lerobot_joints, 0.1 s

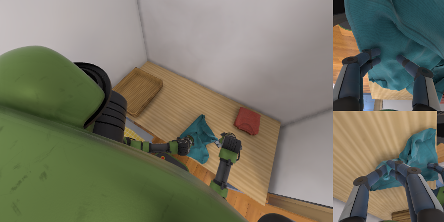R joints -9 -16 118 -15 -65 -146, 421 -177 120, 2 11 -99, -94 35 2, 0, tips 0 -9 146, 12 4 147, -12 5 147. L joints -54 -19 102 -35 -54 -103, 308 -31 21, 4 -24 -97, 100 8 2, 34, tips 0 26 146, 12 -25 146, -12 -25 147. Torso joints 738. Base. Camera 84 34 924, 38 25 -89, 55 -84 0
{"right_j1.pos": -9.2, "right_j2.pos": -16.5, "right_j3.pos": 118.4, "right_j4.pos": -15.1, "right_j5.pos": -65.3, "right_j6.pos": -146.1, "right_grip.pos": 0, "right_thumb_x.pos": 0.0, "right_thumb_y.pos": -8.8, "right_thumb_z.pos": 145.6, "right_index_x.pos": 11.5, "right_index_y.pos": 4.5, "right_index_z.pos": 146.5, "right_middle_x.pos": -11.5, "right_middle_y.pos": 4.9, "right_middle_z.pos": 147.5, "left_j1.pos": -54.0, "left_j2.pos": -18.7, "left_j3.pos": 102.0, "left_j4.pos": -34.9, "left_j5.pos": -54.0, "left_j6.pos": -103.2, "left_grip.pos": 27, "left_thumb_x.pos": 0.0, "left_thumb_y.pos": 25.9, "left_thumb_z.pos": 145.7, "left_index_x.pos": 11.5, "left_index_y.pos": -25.4, "left_index_z.pos": 146.1, "left_middle_x.pos": -11.5, "left_middle_y.pos": -24.7, "left_middle_z.pos": 146.6, "t1.pos": 738.1, "forward.pos": 0.0, "left.pos": 0.0, "turn_left.pos": 0.0}

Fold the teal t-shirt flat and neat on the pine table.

{"right_j1.pos": -8.4, "right_j2.pos": -13.1, "right_j3.pos": 116.5, "right_j4.pos": -19.0, "right_j5.pos": -69.0, "right_j6.pos": -141.3, "right_grip.pos": 0, "right_thumb_x.pos": 0.0, "right_thumb_y.pos": 15.8, "right_thumb_z.pos": 131.7, "right_index_x.pos": 11.5, "right_index_y.pos": -11.8, "right_index_z.pos": 137.7, "right_middle_x.pos": -11.5, "right_middle_y.pos": -15.9, "right_middle_z.pos": 135.9, "left_j1.pos": -54.1, "left_j2.pos": -18.8, "left_j3.pos": 101.4, "left_j4.pos": -35.6, "left_j5.pos": -53.4, "left_j6.pos": -102.4, "left_grip.pos": 28, "left_thumb_x.pos": 0.0, "left_thumb_y.pos": 26.5, "left_thumb_z.pos": 145.0, "left_index_x.pos": 11.5, "left_index_y.pos": -29.8, "left_index_z.pos": 147.7, "left_middle_x.pos": -11.5, "left_middle_y.pos": -24.6, "left_middle_z.pos": 146.7, "t1.pos": 737.8, "forward.pos": 0.1, "left.pos": 0.0, "turn_left.pos": 0.0}
